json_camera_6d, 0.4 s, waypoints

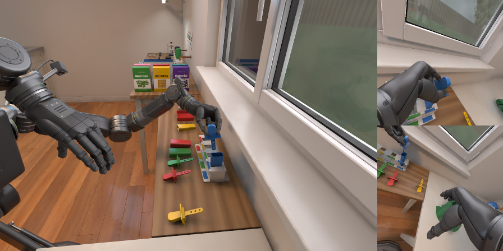R -226 70 434, -2 87 49, 98 12 -17, 96, tips 15 -12 123, 21 106 124, 4 106 125, -13 107 122, -28 104 102. L 79 21 665, 12 86 -50, -99 15 3, 10, tips 16 -29 124, 16 -63 125, 7 -45 63, -10 -43 56, -22 -42 51. Camera 539, 2 -87 -49
{"right": {"position": [-0.226, 0.070, 0.434], "rotation": [0.212, -0.472, 0.856, 0.977, 0.123, -0.174], "gripper": 0.096, "thumb": [0.015, -0.012, 0.123], "index": [0.021, 0.106, 0.124], "middle": [0.004, 0.106, 0.125], "ring": [-0.013, 0.107, 0.122], "little": [-0.028, 0.104, 0.102]}, "left": {"position": [0.079, 0.021, 0.665], "rotation": [-0.105, -0.492, -0.864, -0.988, 0.153, 0.033], "gripper": 0.010, "thumb": [0.016, -0.029, 0.124], "index": [0.016, -0.063, 0.125], "middle": [0.007, -0.045, 0.063], "ring": [-0.010, -0.043, 0.056], "little": [-0.022, -0.042, 0.051]}}

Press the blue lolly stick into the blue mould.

{"right": {"position": [-0.227, 0.070, 0.434], "rotation": [0.212, -0.471, 0.856, 0.977, 0.123, -0.174], "gripper": 0.096, "thumb": [0.015, -0.012, 0.123], "index": [0.021, 0.106, 0.124], "middle": [0.004, 0.106, 0.125], "ring": [-0.013, 0.107, 0.122], "little": [-0.028, 0.104, 0.102]}, "left": {"position": [0.087, 0.026, 0.671], "rotation": [-0.090, -0.549, -0.831, -0.982, 0.189, -0.018], "gripper": 0.000, "thumb": [0.018, -0.045, 0.120], "index": [0.018, -0.047, 0.120], "middle": [0.007, -0.045, 0.063], "ring": [-0.010, -0.043, 0.056], "little": [-0.021, -0.041, 0.052]}}
